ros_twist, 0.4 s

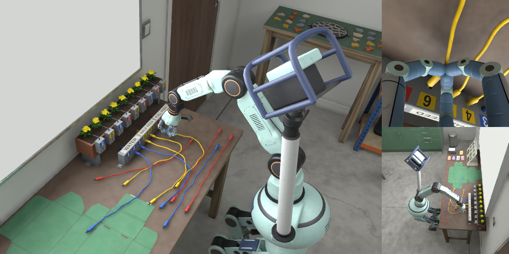R 554 -89 33, 19 0 -98, -3 100 -1, 0, tips 0 -9 134, 7 4 135, -3 5 134. Base. Camera -55 1090 1228, 29 -70 -65, -89 -44 8

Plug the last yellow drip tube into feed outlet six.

twist: {linear: {x: 0.020, y: 0.018, z: -0.012}, angular: {x: 0.00, y: 0.00, z: 0.00}}
gripper: {position: 0.010}
thumb: {thumb_x: 0.000, thumb_y: 0.000, thumb_z: 0.000}
index: {index_x: 0.000, index_y: 0.000, index_z: 0.000}
middle: {middle_x: 0.000, middle_y: 0.000, middle_z: 0.000}
cmd_vel: {linear: {x: 0.000, y: 0.000}, angular: {z: 0.000}}
